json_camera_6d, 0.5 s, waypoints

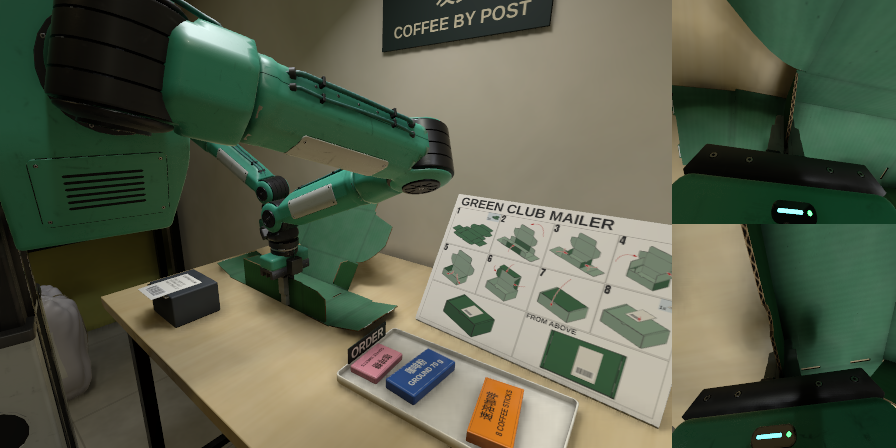R -117 180 895, 2 96 27, 69 -21 70, 3. L -161 103 1094, 7 94 33, 74 18 -65, 3. Base. Camera 436, -1 -96 -27
{"right": {"position": [-0.117, 0.180, 0.895], "rotation": [-0.728, -0.172, 0.664, 0.686, -0.215, 0.696], "gripper": 0.003}, "left": {"position": [-0.161, 0.103, 1.094], "rotation": [0.673, -0.289, 0.680, 0.736, 0.181, -0.652], "gripper": 0.003}, "base": [0.000, 0.000, 0.000]}

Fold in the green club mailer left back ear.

{"right": {"position": [-0.117, 0.188, 0.897], "rotation": [-0.725, -0.169, 0.667, 0.688, -0.203, 0.697], "gripper": 0.000}, "left": {"position": [-0.169, 0.126, 1.093], "rotation": [0.601, -0.614, 0.511, 0.736, 0.178, -0.653], "gripper": 0.000}, "base": [0.000, 0.000, 0.000]}
